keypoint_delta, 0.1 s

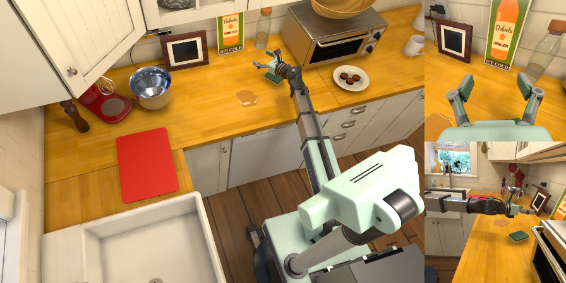R 243 1033 1138, -62 17 77, 76 -14 64, 85. Base. Camera 2097, -1 86 52, 100 1 0

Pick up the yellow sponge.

R548496489498542469494550490
